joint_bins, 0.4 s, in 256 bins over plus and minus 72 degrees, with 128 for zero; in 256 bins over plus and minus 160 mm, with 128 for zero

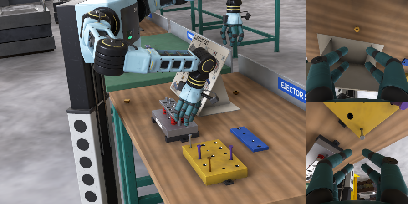R joints 74 63 -89 107 -84 90 -35, 370 -260 953, -34 8 -94, -20 -98 -1, 19, tips 19 -17 131, 19 17 131, -19 17 131, -19 -17 131. L joints 99 70 -96 98 -82 94 -22, 459 358 1071, -7 -5 -100, 65 -76 0, 36, tips 19 26 131, 19 -26 131, -19 -26 131, -19 26 131. Torso joints 776. Base. Camera 702 -1615 1521, -29 90 -34, 96 28 -8

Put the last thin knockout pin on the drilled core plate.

130 128 124 126 128 125 127 42 128 128 128 128 128 128 128 128 128 128 128 128 128 128 128 128 128 128 128 81 128 128 128 128 128 128 128 128 128 128 128 128 128 128 128 128
